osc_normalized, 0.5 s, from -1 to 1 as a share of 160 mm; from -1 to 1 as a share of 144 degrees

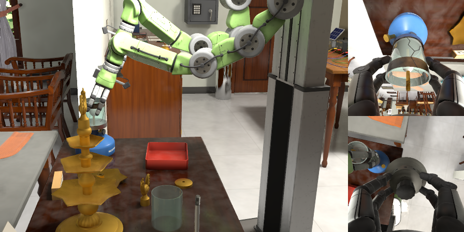R 580 -261 301, 37 -4 -93, 3 -100 6, 57, tips 19 -37 146, 18 36 146, -18 37 146, -18 -37 146. L 678 -87 182, 41 -8 -91, 18 98 0, 72, tips 19 48 147, 18 -40 146, -18 -40 146, -18 47 146. Base. Camera 813 1455 633, -26 -92 -30, -96 27 1

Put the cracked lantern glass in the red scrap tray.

[0.000, 0.000, 0.000, 0.000, 0.000, 0.000, 0.34, 0.000, 0.000, 0.000, 0.000, 0.000, 0.000, 0.000, 0.000, 0.000, 0.000, 0.000, 0.000, 0.003, 0.004, 0.188, 0.000, 0.000, 0.000, 0.09, 0.000, 0.000, 0.000, 0.000, 0.000, 0.000, 0.000, 0.000, 0.000, 0.000, 0.000, 0.000, 0.000, 0.000, 0.000]
